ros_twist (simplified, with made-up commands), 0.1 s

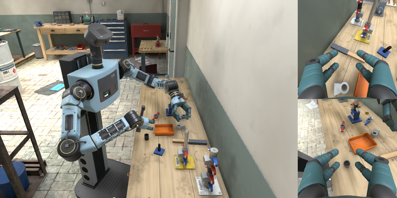R 373 -34 115, -4 77 -64, 100 5 0, 39, tips 19 -28 130, 19 27 131, -19 27 131, -19 -27 131. L 557 101 129, 56 -56 -61, -71 -71 0, 43, tips 19 29 131, 19 -30 131, -19 -30 131, -19 30 131. Base. Camera 796 -925 800, -36 81 -46, 91 41 -1

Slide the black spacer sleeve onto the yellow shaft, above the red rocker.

right_twist: {linear: {x: -0.004, y: 0.005, z: -0.001}, angular: {x: 0.00, y: -0.04, z: 0.03}}
right_gripper: {position: 0.040}
right_thumb: {thumb_x: 0.000, thumb_y: 0.000, thumb_z: 0.000}
right_index: {index_x: 0.000, index_y: 0.000, index_z: 0.000}
right_middle: {middle_x: 0.000, middle_y: 0.000, middle_z: 0.000}
right_ring: {ring_x: 0.000, ring_y: 0.000, ring_z: 0.000}
left_twist: {linear: {x: 0.000, y: 0.000, z: 0.000}, angular: {x: 0.00, y: 0.00, z: 0.00}}
left_gripper: {position: 0.043}
left_thumb: {thumb_x: 0.000, thumb_y: 0.000, thumb_z: 0.000}
left_index: {index_x: 0.000, index_y: 0.000, index_z: 0.000}
left_middle: {middle_x: 0.000, middle_y: 0.000, middle_z: 0.000}
left_ring: {ring_x: 0.000, ring_y: 0.000, ring_z: 0.000}
cmd_vel: {linear: {x: 0.000, y: 0.000}, angular: {z: 0.00}}
